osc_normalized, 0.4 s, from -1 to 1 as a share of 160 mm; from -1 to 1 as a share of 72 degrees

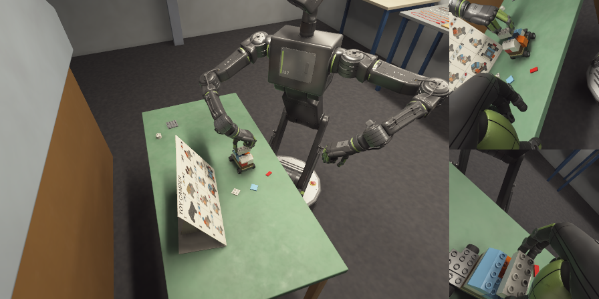R 418 -92 873, 1 0 -100, -85 53 -1, 57, tips 15 8 125, 24 81 125, 6 81 125, -10 43 56, -22 41 51. L 369 303 941, -1 -1 -100, -12 99 -1, 25, tips 16 -19 124, 15 -74 125, 6 -44 74, -10 -40 66, -22 -39 59. Base. Camera 1228 383 1773, -58 -42 -69, -55 84 -5

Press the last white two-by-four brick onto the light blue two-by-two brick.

[-0.004, -0.007, -0.085, 0.004, -0.002, 0.004, 0.12, 0.000, 0.000, 0.000, 0.000, 0.000, 0.000, 0.000, 0.000, 0.000, 0.000, 0.000, 0.000, 0.000, 0.000, 0.000, 0.000, 0.000, 0.000, 0.000, 0.000, 0.000, 0.49, 0.000, 0.000, 0.000, 0.000, 0.000, 0.000, 0.000, 0.000, 0.000, 0.000, 0.000, 0.000, 0.000, 0.000, 0.000, 0.000, 0.000, 0.000]
